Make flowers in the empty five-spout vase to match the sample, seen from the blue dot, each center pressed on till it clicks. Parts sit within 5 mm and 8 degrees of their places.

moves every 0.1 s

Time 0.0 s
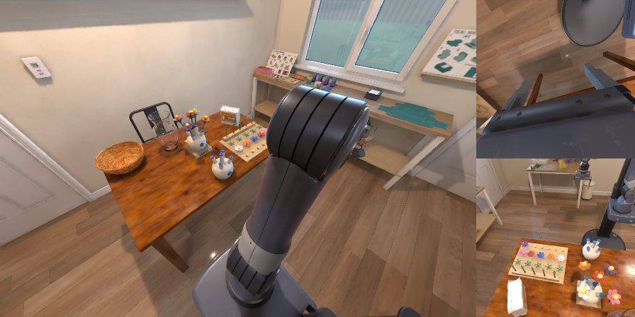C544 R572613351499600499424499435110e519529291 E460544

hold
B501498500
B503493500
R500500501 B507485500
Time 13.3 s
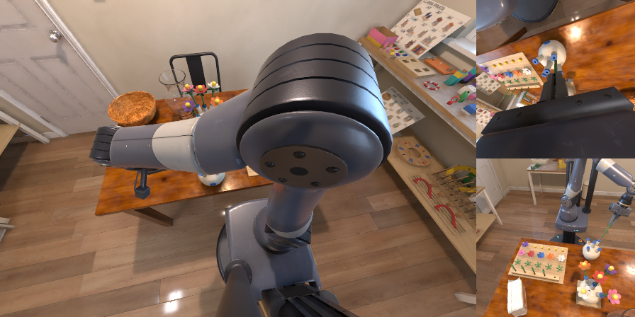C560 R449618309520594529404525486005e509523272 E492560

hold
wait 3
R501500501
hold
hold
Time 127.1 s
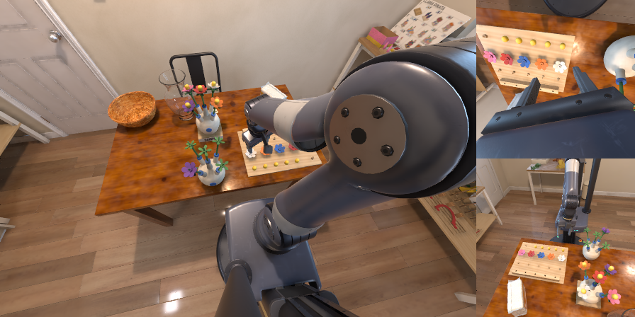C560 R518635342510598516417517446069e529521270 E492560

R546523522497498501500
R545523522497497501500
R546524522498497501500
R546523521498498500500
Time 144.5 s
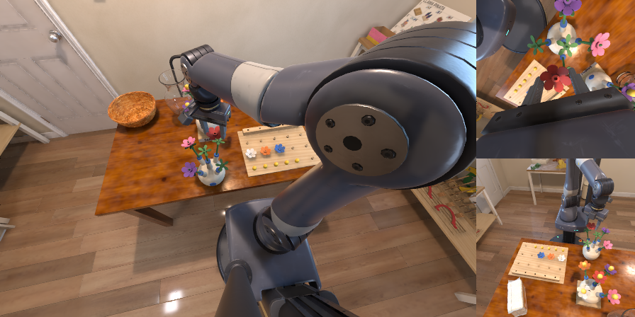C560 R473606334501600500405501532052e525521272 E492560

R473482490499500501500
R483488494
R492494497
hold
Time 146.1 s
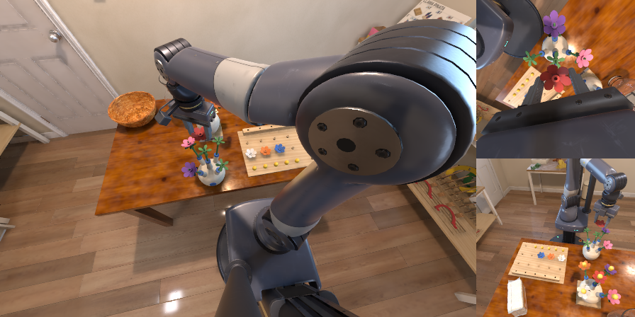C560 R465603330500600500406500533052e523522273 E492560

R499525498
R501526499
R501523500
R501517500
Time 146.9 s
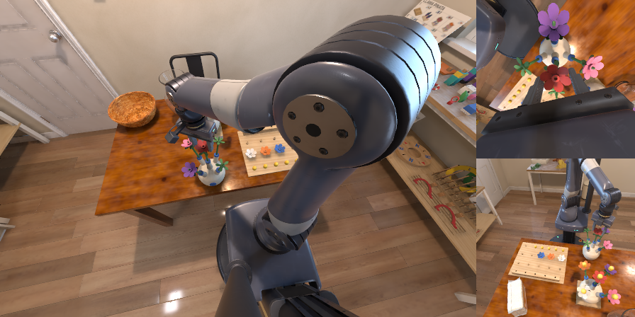C560 R464620330500600500405500533052e518522277 E492560

R501510500
R501508500
hold
hold
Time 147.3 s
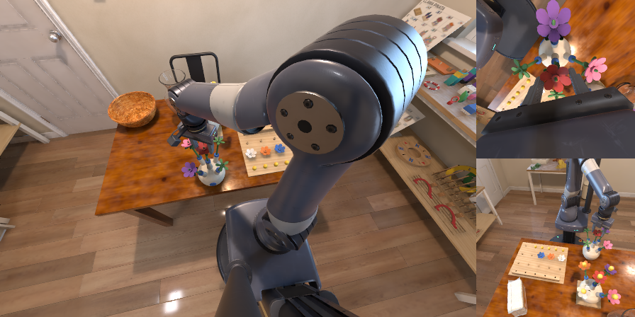C560 R464623330500600501405500533052e517523279 E492560

R501502500500500501512
hold
R501501499500500500500
hold
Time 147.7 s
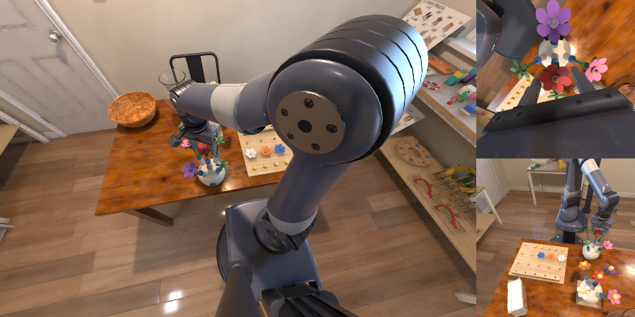C560 R464624330499600501405499533064e517523278 E492560

hold
R501493500
R501482500500500500505
R510477505
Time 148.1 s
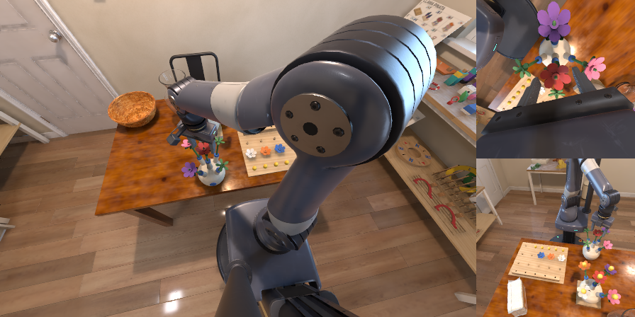C560 R464620330499600501405499533070e519522277 E492560

R524480511
R535491517
R541503520
R543514521
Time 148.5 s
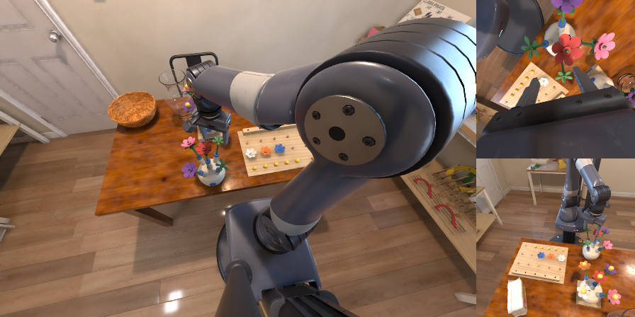C560 R477616336499600500405499533069e524522275 E492560

R542521521500500499500
R540528520
R537533518
R534535517
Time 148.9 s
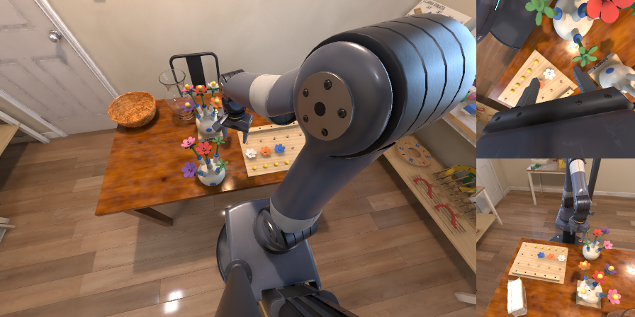C560 R494628345499600500405499533069e523522280 E492560

R533537517
R532537516
R532538515
R532539516500500499500
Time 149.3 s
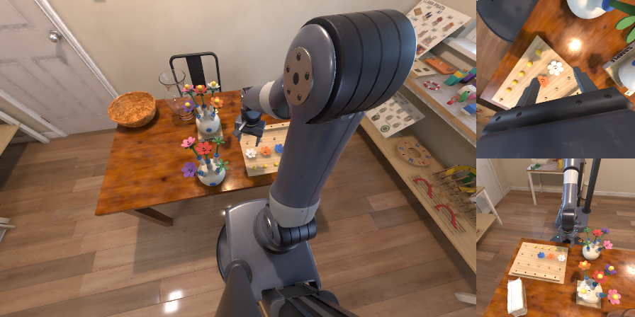C560 R508644352499600500406499533069e523525294 E492560

R532538516
R532537516
R532537515
R530536515
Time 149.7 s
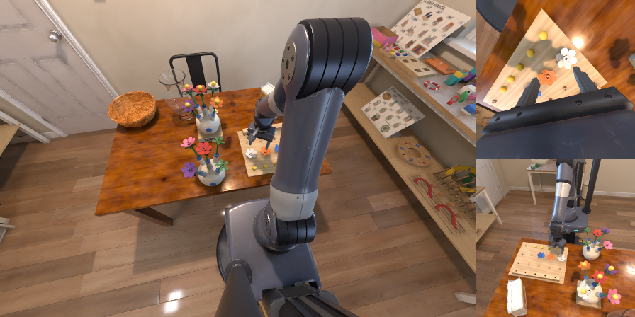C560 R522660359499600499406500533069e526532310 E492560

R528533514
R521525510
R513515506
R507507503
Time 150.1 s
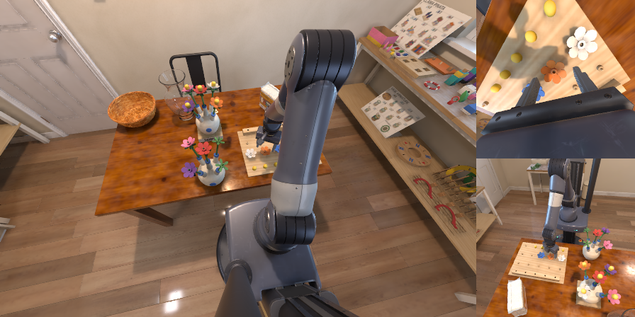C560 R531671363499600499405500533069e530539321 E492560

hold
hold
R500500499
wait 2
R499500499
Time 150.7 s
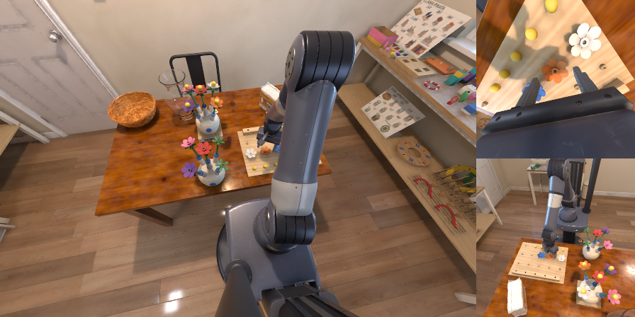C560 R531672364500600500405500533069e531540322 E492560

hold
hold
hold
R501503499
R501507499500499500500
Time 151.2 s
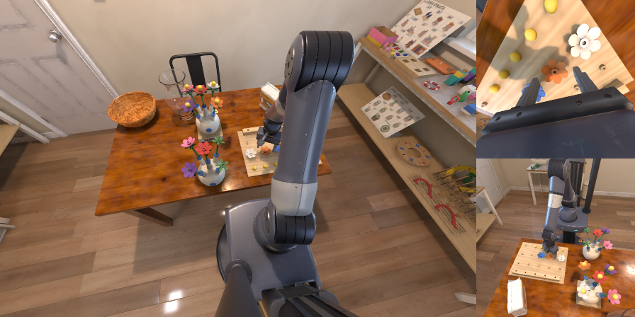C560 R531673364500600500405500533069e531540322 E492560

R501513499
R501516499
R501514499
R500509499
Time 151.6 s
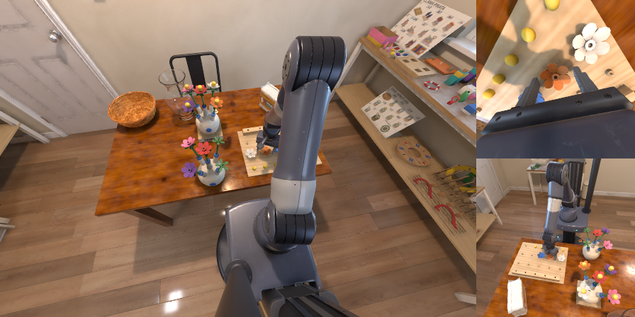C560 R531679363500600499405500532069e531544327 E492560

R500505499
hold
hold
R500499500500500500476
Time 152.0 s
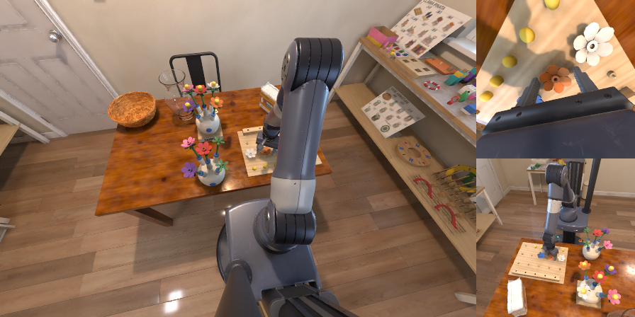C560 R531680363500600500405500532069e531545328 E492560

hold
hold
hold
R501498499
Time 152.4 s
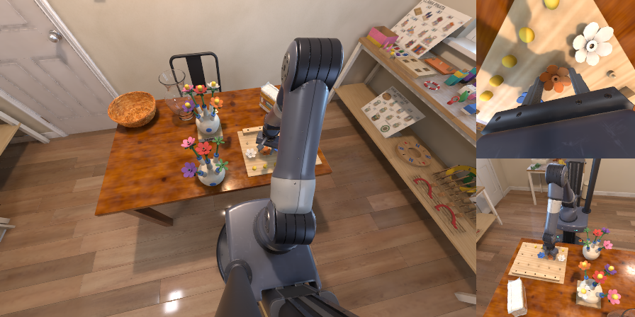C560 R531680363500600500405500532053e531545328 E492560

R501491499
R499481498500500500492
R493471492501499501500
R487464484502498502500
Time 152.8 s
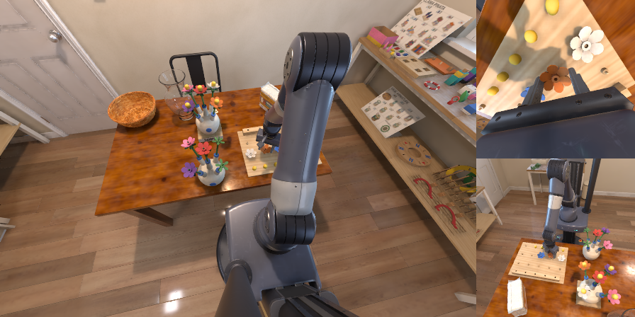C560 R531675363500600500405500532053e530539321 E492560

R481462478503497504500
R477463473503496505500
R475463471504495505500
R474463470504495505500
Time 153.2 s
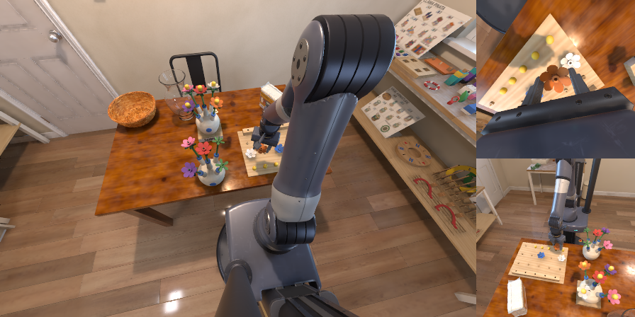C560 R521656351493600506404492526052e528528300 E492560

R474464471503496505500
R474463471503496505500
R475463471504495505500
R474463470504495505500
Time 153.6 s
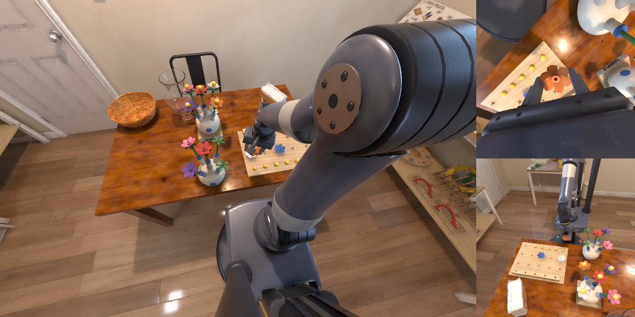C560 R511642340487599510403485520052e528521274 E492560

R474463471503496505500
R474463471503496505500
R474463471504495506500
R475463472504495506500
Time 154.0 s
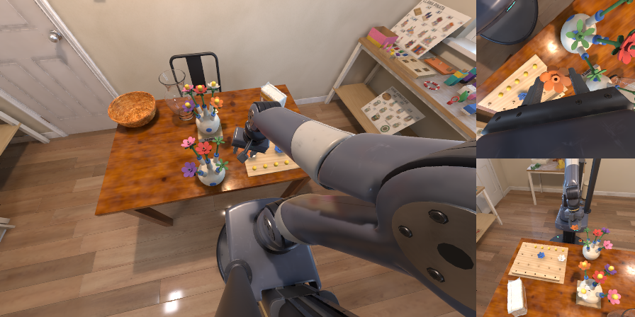C560 R498624326478596516403476511052e536523249 E492560

R477465474503496505500
R479469477502496504500
R484478483501497503500
R490486490501498502500
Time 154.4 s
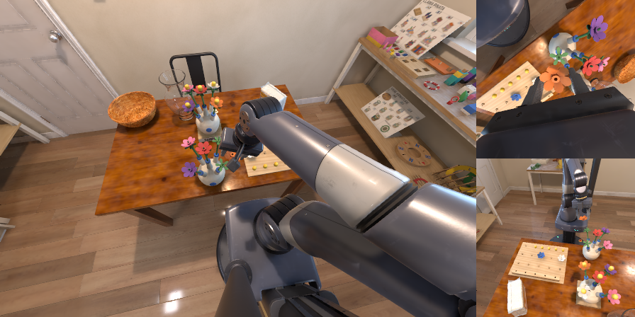C560 R490612317472594519404471505052e547528237 E492560

R495493496
hold
hold
hold
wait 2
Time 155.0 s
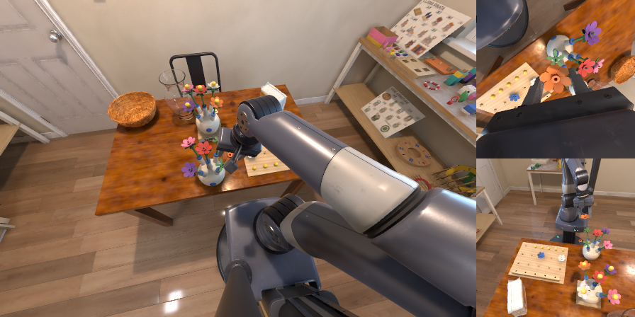C560 R488610315471594519405470503052e549529236 E492560

R501500501
R501500502
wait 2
R500499500
R500500500
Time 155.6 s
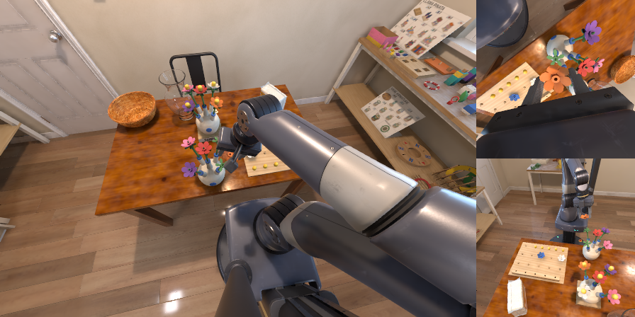C560 R488610315471594519405470503052e549528237 E492560

R499503499500500501500
R497507498501500502500
R494513499
R492519501501501501500
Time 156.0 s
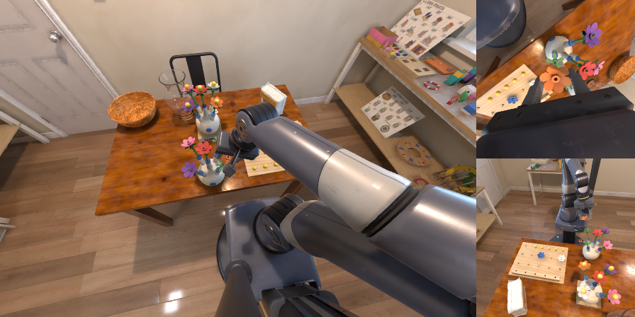C560 R486614315470593520405468503052e549528238 E492560

R492524504
R492525505500500501500
R493521505
R495517504
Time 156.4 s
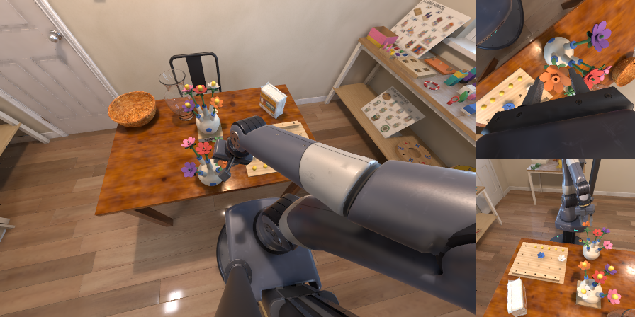C560 R483623316469593520405468504052e544525246 E492560

R497512503
R498509502
R498509502
R497511502
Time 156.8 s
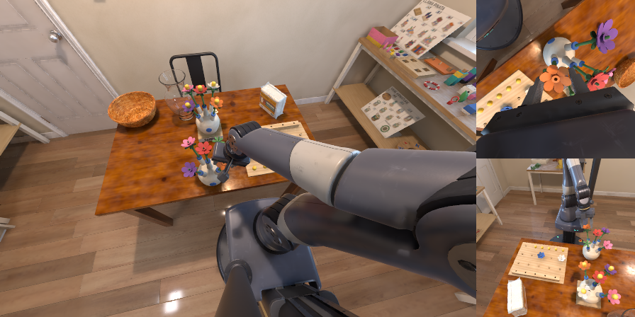C560 R482629317469593520406467504052e541523251 E492560

R497510503
R498508502
hold
hold
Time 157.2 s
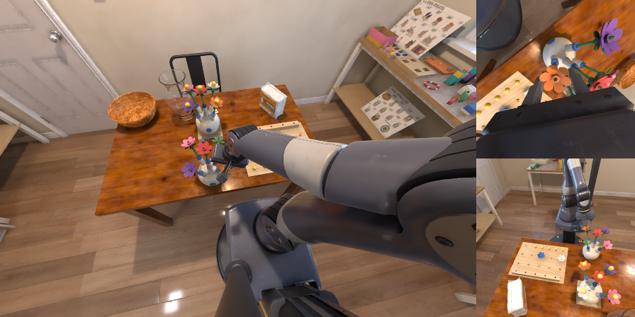C560 R481631318469593521406467504052e539522255 E492560

hold
R500502501500500500512
hold
hold
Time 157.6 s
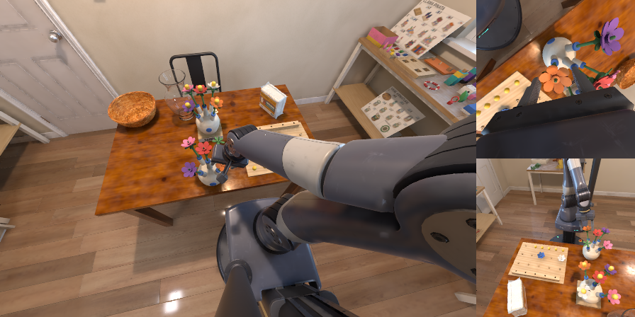C560 R481632318469593521406467504064e538522255 E492560

hold
R501497499
R504489498
R508480498500500500505
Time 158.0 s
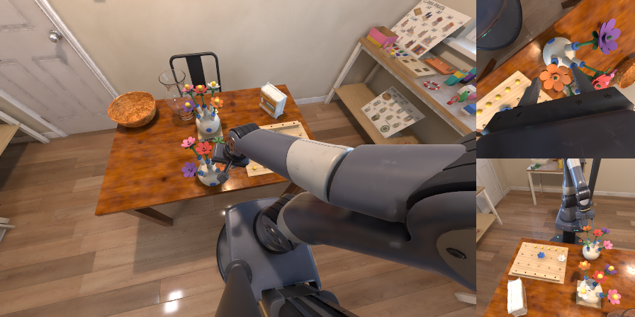C560 R482629317469593520406467504065e540523253 E492560

R516479509498502497500
R522486522495505495500
R524502531494506494500
R524517535494505493500
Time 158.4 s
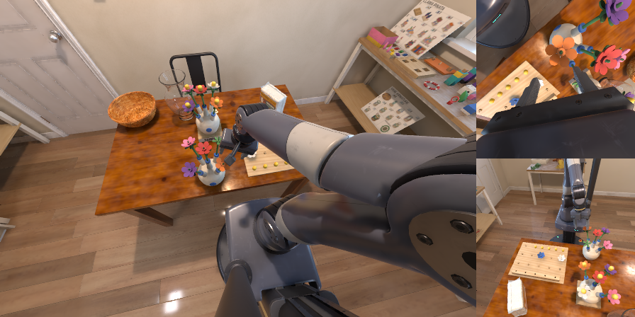C560 R491626327476596516404474512069e537522253 E492560

R521530533495505493500
R520538530496505494500
R519541527496505495500
R519541527496505494500
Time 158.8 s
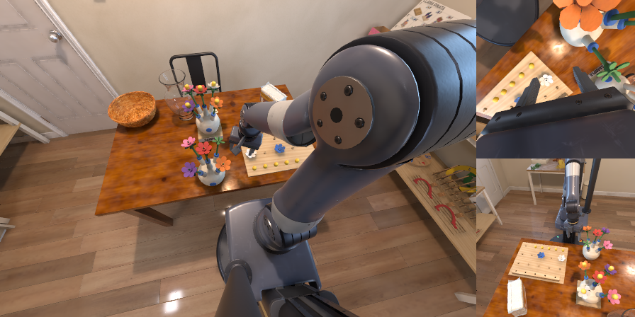C560 R498639338484598511403482519069e526522276 E492560

R518541527496505494500
R518541528496504495500
R518541527496504495500
R518540526496505495500
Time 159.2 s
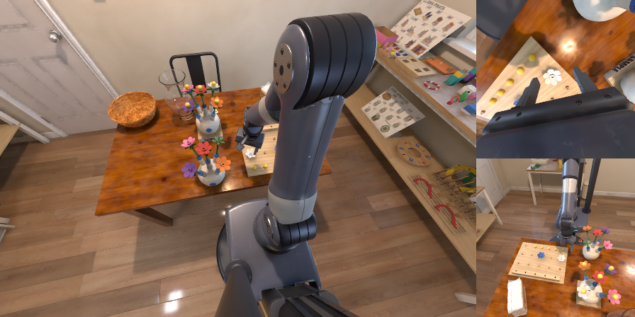C560 R506659351494600504404493527069e521528301 E492560

R517536523497504495500
R514531520497503495500
R510523515498503497500
R506513508499502498500
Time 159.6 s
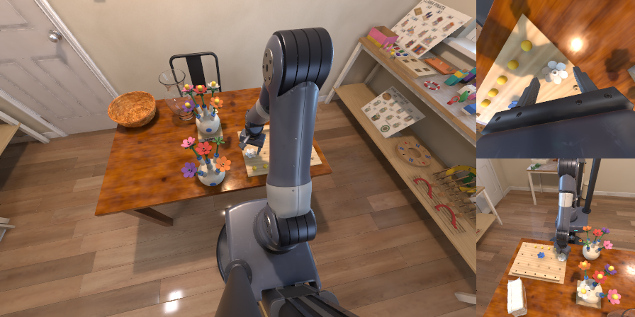C560 R511671359499600499405499532069e520538318 E492560

R503505503
hold
R501500500
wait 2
R500499499
hold
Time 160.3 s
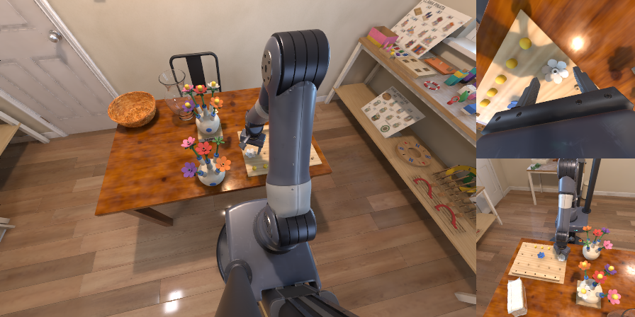C560 R512672360500600499405500532069e520539320 E492560

R500498498
hold
hold
hold
R501503499
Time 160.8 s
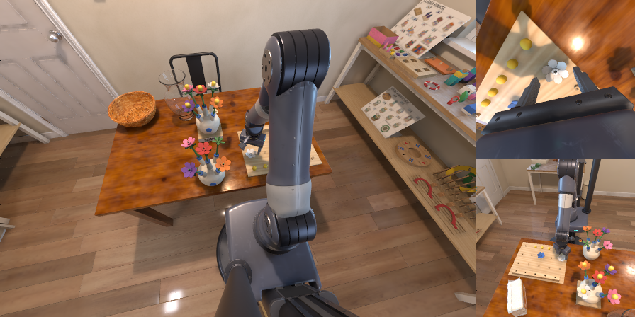C560 R512672359500600499405500532069e520539320 E492560

R501507499
R501513499
R501516500
R501514500
